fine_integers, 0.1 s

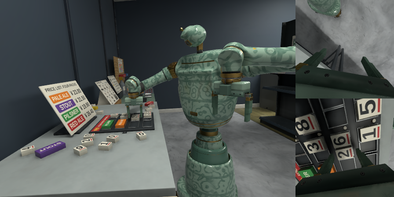R 482 -196 895, 0 0 -100, -83 56 0, 68. L 402 387 1002, 0 -1 -100, 0 100 -1, 110. Base. Camera 968 714 1188, -54 -83 -18, -83 55 -7
48216,-19637,89488,-14731,27744,-52,6793,40150,38703,100245,7,31372,-100,11000,0,0,0

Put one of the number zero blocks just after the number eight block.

47723,-20256,91700,-15302,27449,-40,7093,40144,38692,100251,7,31371,-99,11000,2,-1,-1
